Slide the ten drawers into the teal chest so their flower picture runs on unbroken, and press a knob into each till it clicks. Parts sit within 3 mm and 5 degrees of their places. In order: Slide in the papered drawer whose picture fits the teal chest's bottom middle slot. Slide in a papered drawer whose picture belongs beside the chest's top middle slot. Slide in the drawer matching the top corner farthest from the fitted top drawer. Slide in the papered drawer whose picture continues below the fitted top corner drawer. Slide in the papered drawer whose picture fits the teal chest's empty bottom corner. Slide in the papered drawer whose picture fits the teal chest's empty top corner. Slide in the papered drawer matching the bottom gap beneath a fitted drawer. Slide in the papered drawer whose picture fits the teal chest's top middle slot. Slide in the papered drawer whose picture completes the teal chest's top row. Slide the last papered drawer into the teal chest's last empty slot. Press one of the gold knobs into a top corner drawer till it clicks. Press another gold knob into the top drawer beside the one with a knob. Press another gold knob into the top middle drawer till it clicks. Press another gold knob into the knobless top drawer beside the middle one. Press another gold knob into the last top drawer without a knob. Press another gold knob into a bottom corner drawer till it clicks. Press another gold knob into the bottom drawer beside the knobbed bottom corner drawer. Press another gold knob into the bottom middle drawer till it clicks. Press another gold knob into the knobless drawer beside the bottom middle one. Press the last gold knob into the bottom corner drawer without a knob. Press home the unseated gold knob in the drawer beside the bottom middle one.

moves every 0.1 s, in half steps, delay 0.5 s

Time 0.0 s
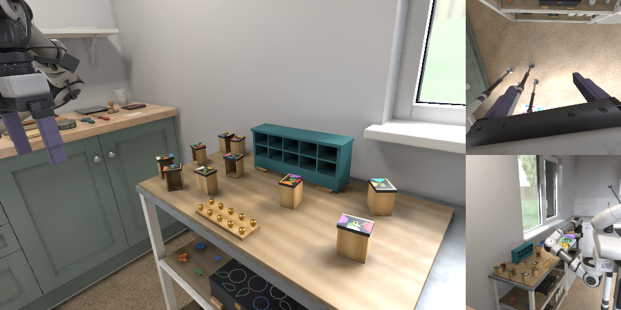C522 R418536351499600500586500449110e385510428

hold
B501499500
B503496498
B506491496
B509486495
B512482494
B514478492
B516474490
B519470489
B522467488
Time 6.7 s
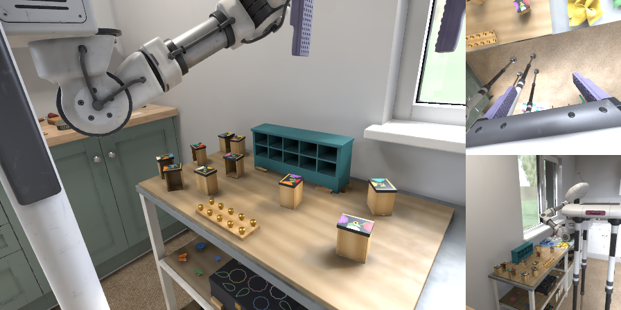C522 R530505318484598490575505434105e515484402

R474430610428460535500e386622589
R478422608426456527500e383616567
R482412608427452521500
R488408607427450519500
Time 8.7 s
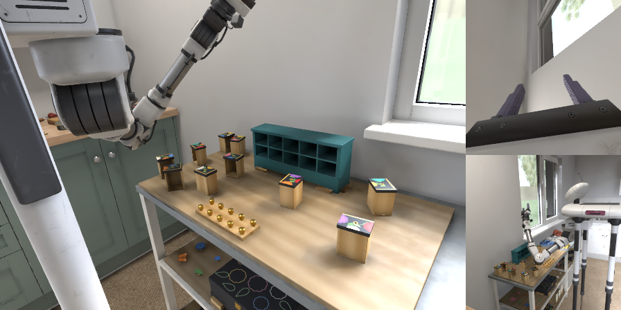C522 R522448448572431490565561545076e419551441

R449606602447444520500
R444614588449444522500
R443624574452446526500e494458506
R444630560452448532500
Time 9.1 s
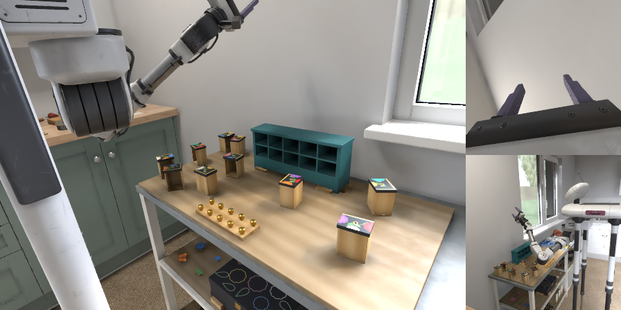C522 R514462482567449554538586533076e400541438

R445634548453450538500
R449638538451454544500e526458520
R456644531450460552500e528456522
R464644525450468560500e538446525
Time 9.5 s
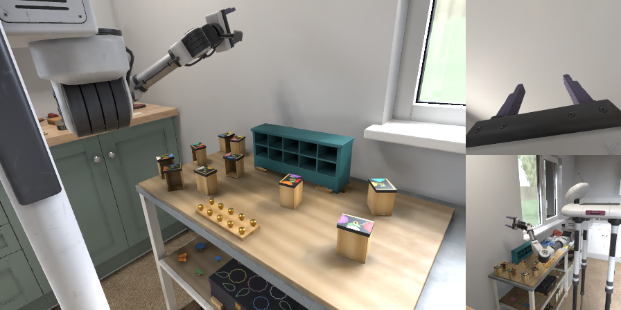C522 R502486502543485589515598509076e396533438

R472644524447476566500e550450528
R478642526443486570500
R486640531439498569500
R491638537434508563500
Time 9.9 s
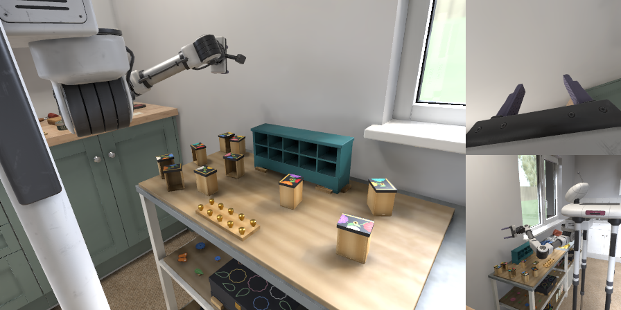C522 R491511510513521597490597480076e398528440

R493632545432516553500
R494624555433520541500
R495602565441522522500e577516514
R497576568452522507500e571522509
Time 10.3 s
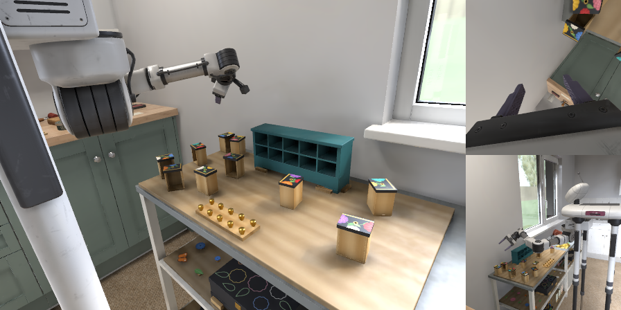C522 R485546516477559578449561439076e412518447

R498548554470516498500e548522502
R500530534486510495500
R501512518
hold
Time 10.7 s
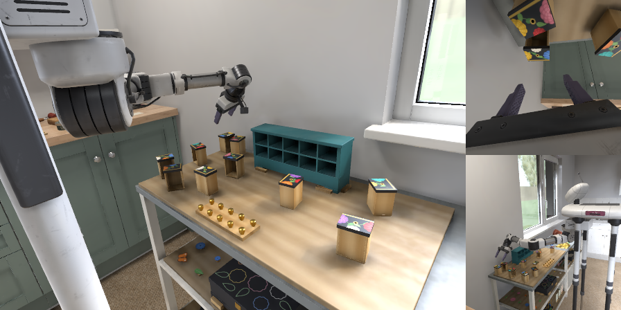C522 R483572527463580548429509430076e429521451

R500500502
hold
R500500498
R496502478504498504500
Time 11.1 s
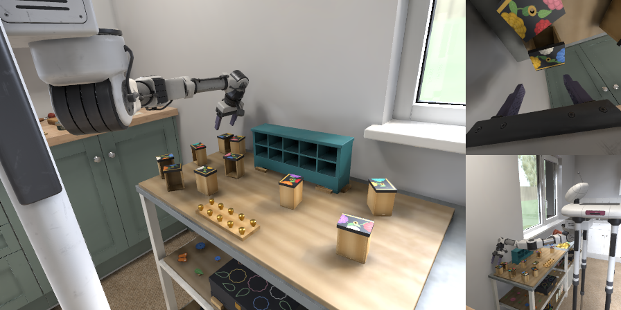C522 R483579535467587538424500435076e437524451

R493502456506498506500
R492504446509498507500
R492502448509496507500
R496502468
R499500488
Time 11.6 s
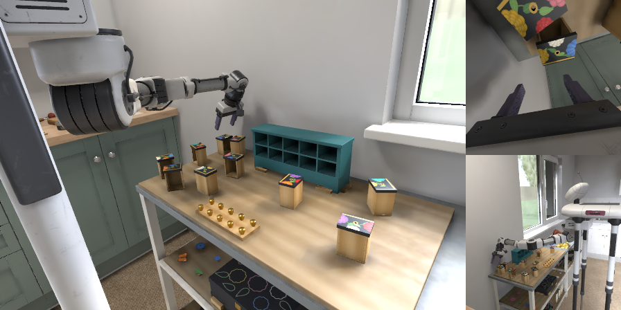C522 R483579535468587538424500436076e436524451

hold
hold
R500518500
R500536500
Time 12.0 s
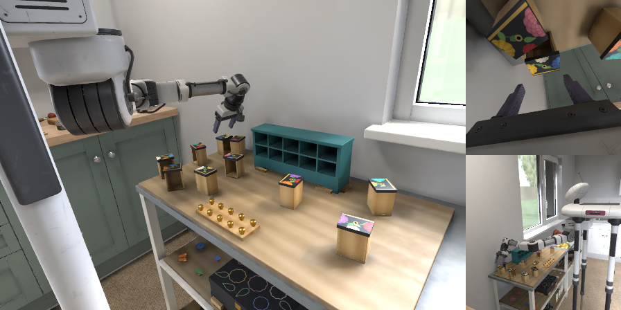C522 R482579525463583543425500434076e429526450

R500546500
R500542500
R500528500
R500516500
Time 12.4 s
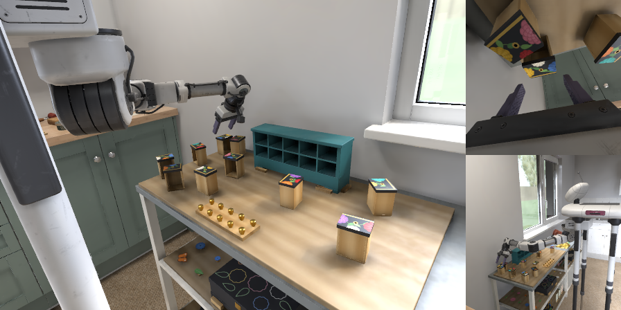C522 R482580524462582543425500434076e428526450

hold
hold
R500500500500500502468
hold
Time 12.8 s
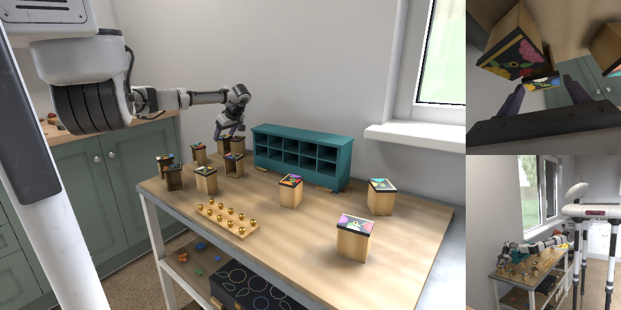C522 R481588524462582543425500434076e429530450

R502502500
hold
hold
hold
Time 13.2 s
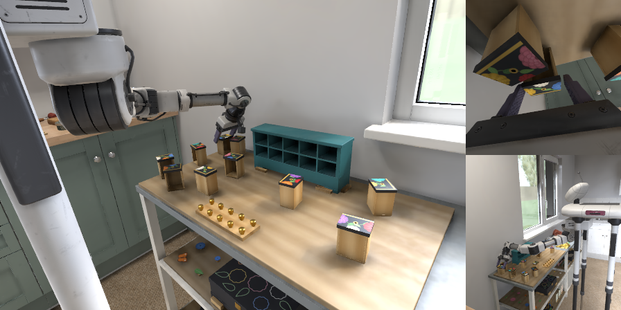C522 R481590524462582543425500434076e429531450

hold
hold
R492484495500500498500
R483462487502498498500e470478498
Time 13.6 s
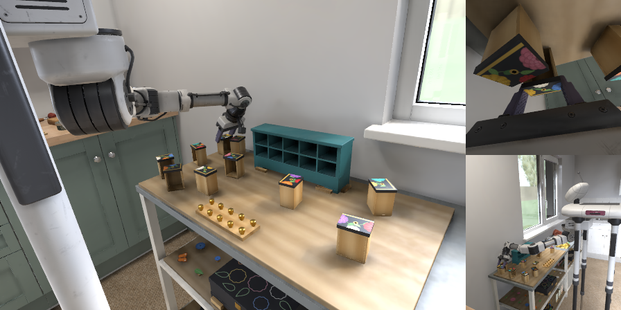C522 R482590524462582543425500434059e429531450

R466432470506488494500e450468496
R454410449511476489500e429468487
R453402427515466483500e423460484
R463404408518460479500e431434483
R484422393520452474500
R506442383524446470500
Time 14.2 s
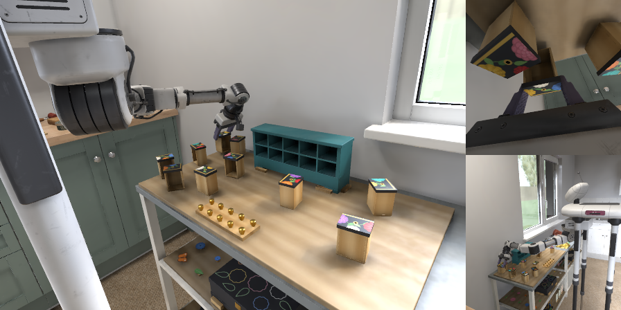C522 R478582521462582543427503431059e423528449

R529468382525442464500e489422493
R548486384527444458500e507330489
R560504385527446452500e521362490
R572524388526450444500e526452498
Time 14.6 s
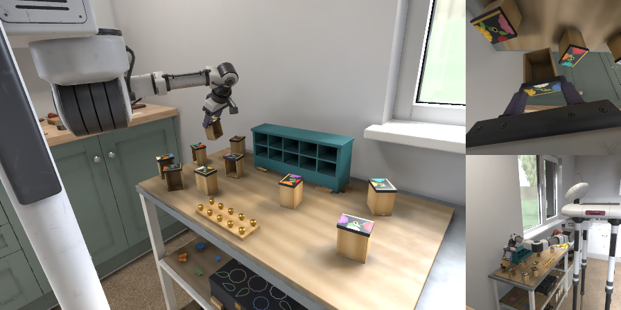C522 R471565506462581544446520418059e411520446

R585534398523458436500e519512511
R589544401521464430500e517556519
R595550407517472425500e515580519
R596556415512482423500
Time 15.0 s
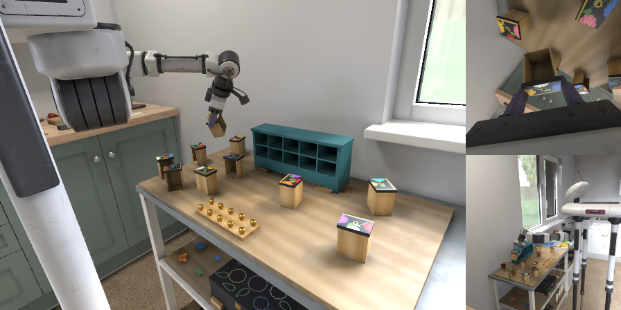C522 R478559481467582546491546412059e408502444

R596562421508490421500
R597564423506494421500
R593568429502500424500e503630486
R586566438499504428500e494628470
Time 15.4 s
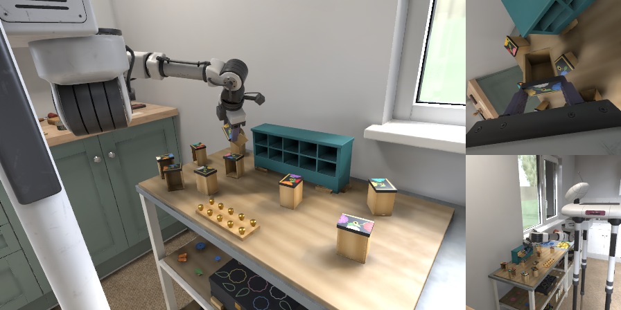C522 R495566459492584554540553425059e412501446

R563552457498506446500e481610463
R541534479500508468500e482574469
R520518495501506486500
hold
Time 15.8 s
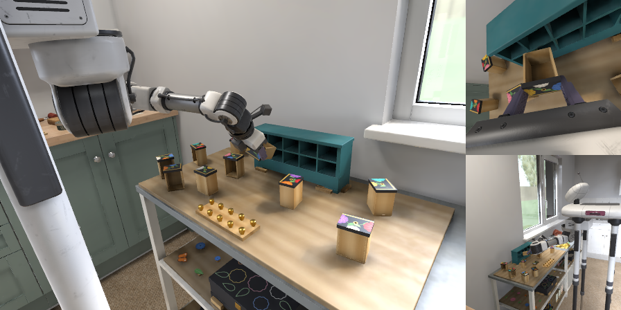C522 R516579443533573560569525432059e416525448

hold
R498500500
hold
hold
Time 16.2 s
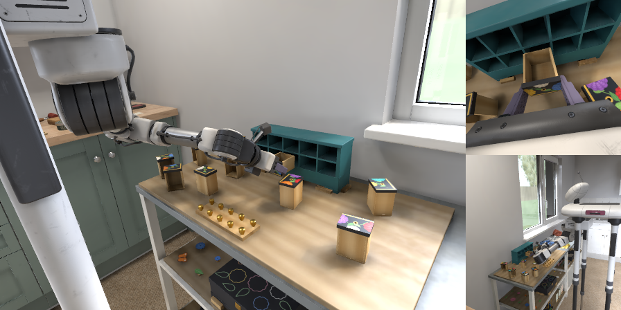C522 R528589435558558557570500429059e413548441

R502500502
R504500506500500498500
R507500510500498498500
R509500511
R509500509
R509500509
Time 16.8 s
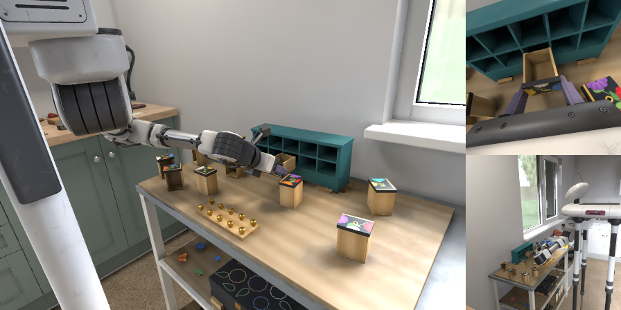C522 R528589435558558557570500429059e413548441

R509500507
R509500507
R506500506
hold
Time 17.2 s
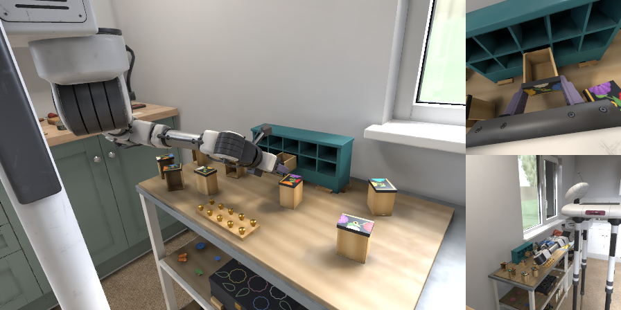C522 R529589437558557558571500429059e414549441

hold
R509498509
R519498519e513492509
R526498524e519494509
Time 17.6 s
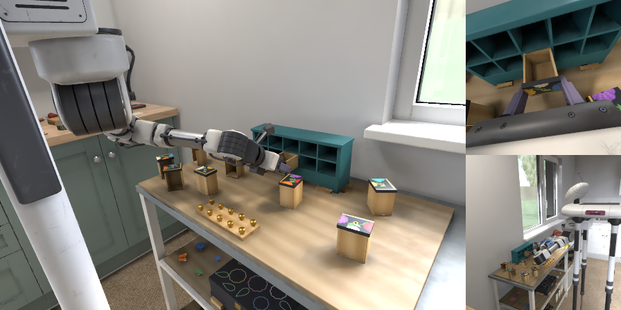C522 R531589438558557558571500429059e415549441

R526500526e517494509
R522500522
R515500517500500498510
R507498508500500498508
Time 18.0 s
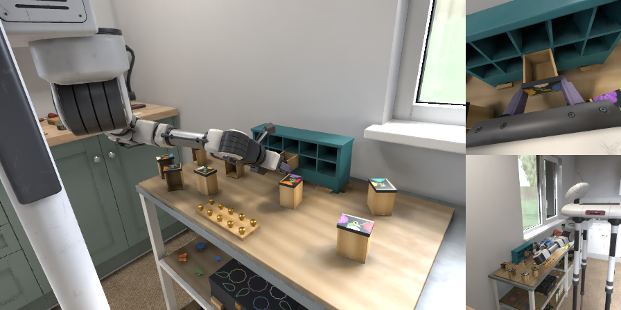C522 R532589439558557558571500429059e415549442

hold
hold
R498500498
R487502487
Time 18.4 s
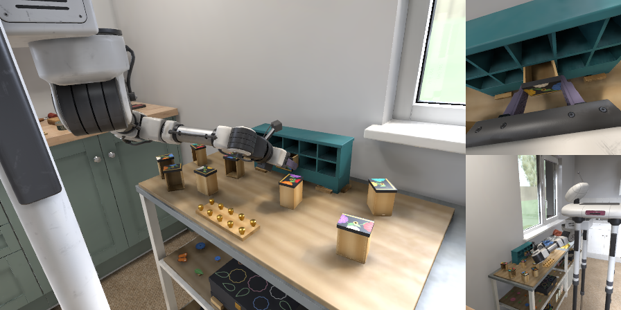C522 R537589445558558558571500429059e419547443

R476502478
R474500480
R479500489
R482500505
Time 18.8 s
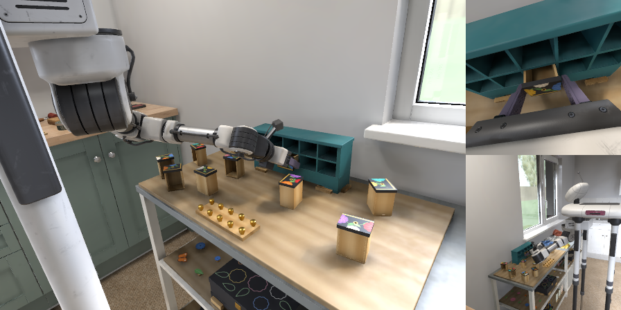C522 R538589446559557558571499429069e420547443

R487500517e482482501
R502500524e498482506
R516500525e513490507
R522500522e517496507
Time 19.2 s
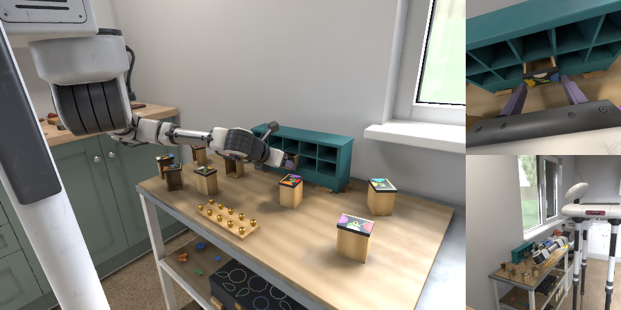C522 R534589442559557558571499429067e416548442

R519500519e514500505
R513500511e510500503
R507500508e506500502
Re502500500
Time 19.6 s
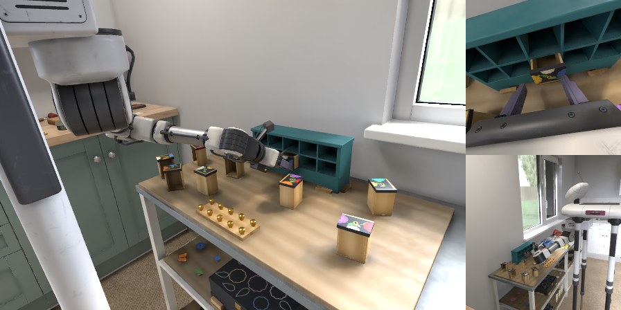C522 R532589445559557558571499429067e414546442

hold
hold
hold
R493496490494498498500
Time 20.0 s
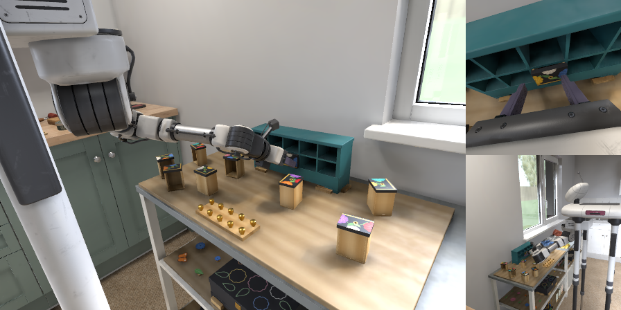C522 R536589449559557557571499429067e416545443

R486488475486496495500
R483478455465494489500
R484472445445492484509e461510483
R486472443433488483500e465510483
R490478447427486487500
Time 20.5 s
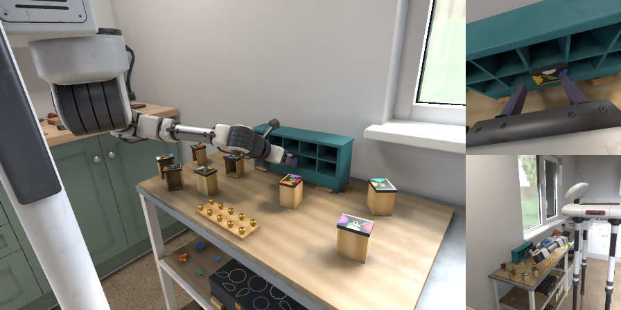C522 R536589449559557557570499429067e416545443

R493482452425486491500
R495484456425484495500
R495488458426480499500e501518490
R497490458428476505500e510518495
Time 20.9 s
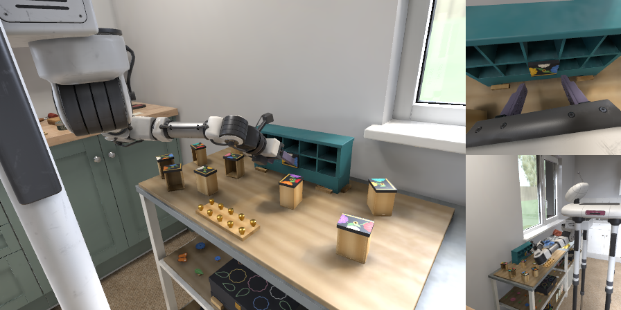C522 R533584439562567541573472437067e409548440

R499490462428472509500e518520497
R501492462431470513500e522524498
R501494464433466517500e524522498
R503494464437464521500e526518500
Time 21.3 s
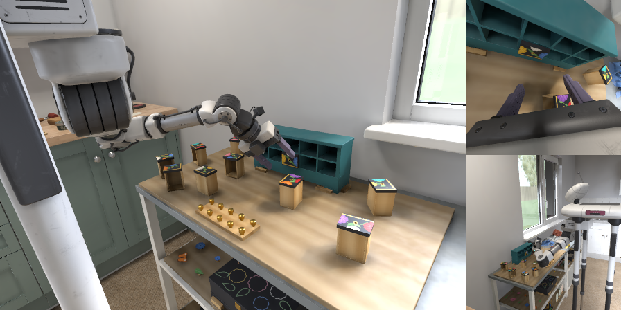C522 R531580430563577513575444466076e407551437

R508496465442462524500e528514502
R511500465444458526500e530514504
R518504467450454528500
R524506468460454525500
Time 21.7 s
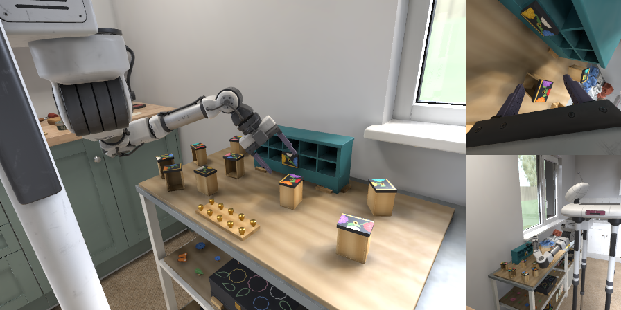C522 R531578422559579484581443513076e410555436

R520508478471462520500
R513510487483474513500
R506508496492488505500
R502504498498496500500
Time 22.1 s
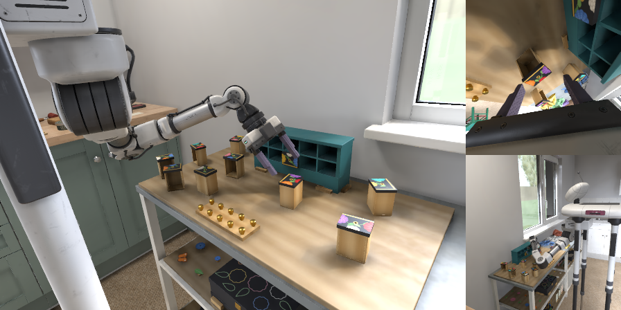C522 R532577414552577465578473556076e415559437

hold
hold
R500516500
R498534500500498500500
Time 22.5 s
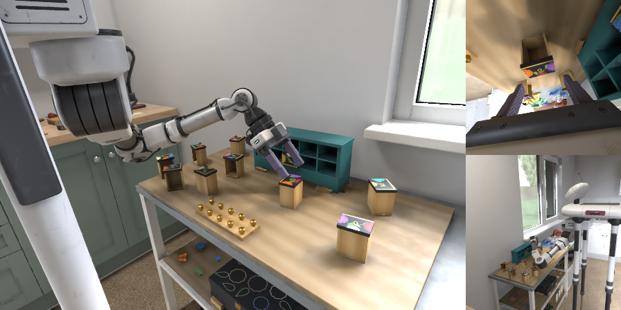C522 R536579409551577461561500579076e421562437

R498542500e489514487
R500538502
R500528500
R500516500
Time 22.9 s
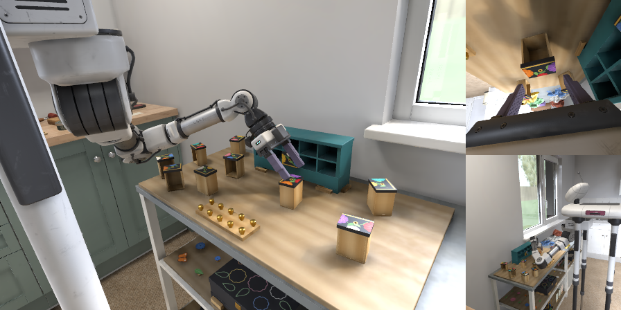C522 R536579409551577461560500580076e420562437

R500506500
hold
hold
R500500500500500500468
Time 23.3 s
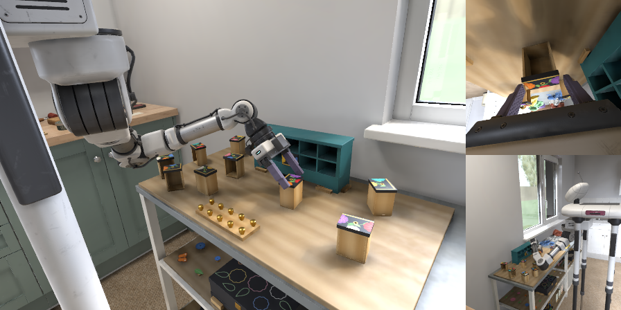C522 R536587409552576462559500580076e419565434

hold
hold
hold
hold
hold
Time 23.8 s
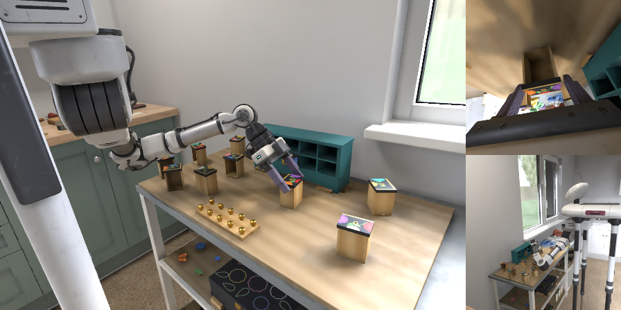C522 R536589409552576462559500580076e418566433

hold
hold
R494488502504504498500
R488476507510510495500
R479468520527520488500
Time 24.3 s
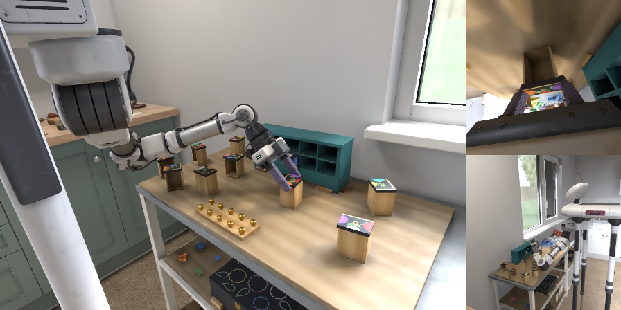C522 R536589409552576462559500580059e418566433

R470470532545528481500
R469480536555534480500e454466503
R471490538559536482500e456464501
R475498538563536485500e460466501
R479502538563534489500e462468501
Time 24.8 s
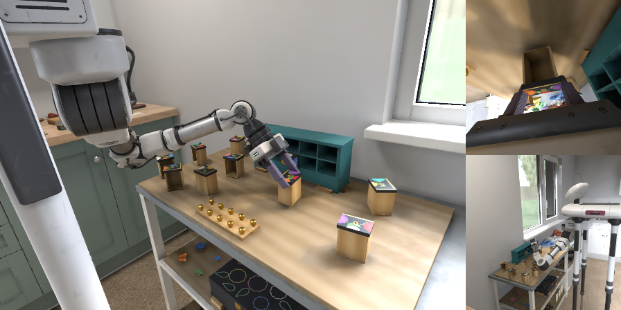C522 R534585411553578465565490575059e416563434

R481502538564534493500e468466502
R481502538566534495500e470462502
R481504539566532499500e474456506
R483502539567532505500e481456509
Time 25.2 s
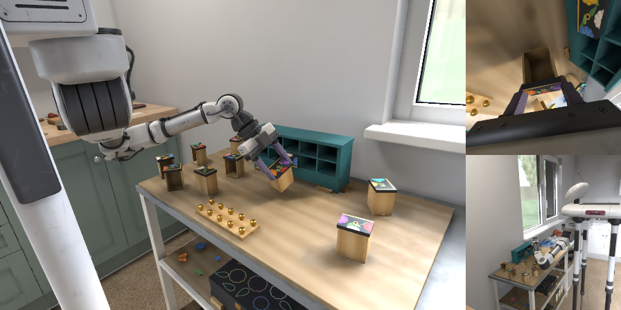C522 R528582418557580482576457549059e409558434

R483500539567532509500e489456511
R483498539565530511500e493450513
R483494541563528515500
R483488543564528519500
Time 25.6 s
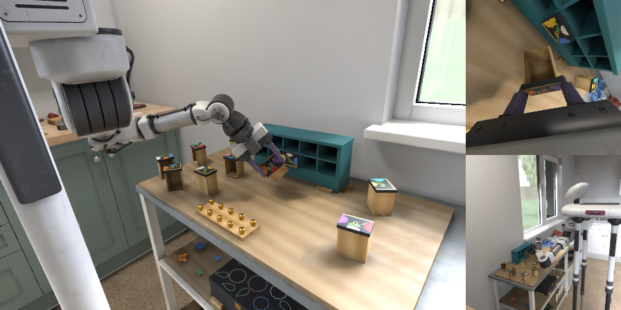C522 R524583427560580510580440497059e400548435

R483480547562526524500
R485474547556524524500e511430519
R493476537539518519500e511442515
R498484524523510512500e511464509
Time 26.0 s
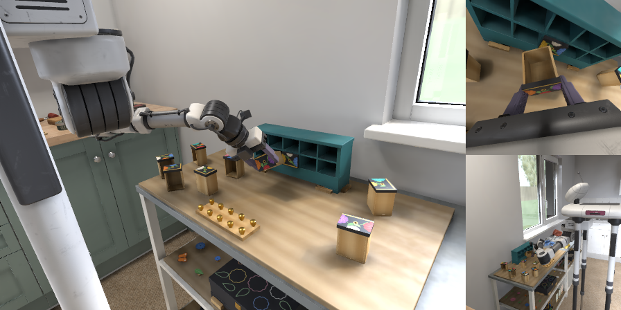C522 R520583435559575531579455458059e398541437

R501492514510504505500e506480506
Re502492502
hold
hold
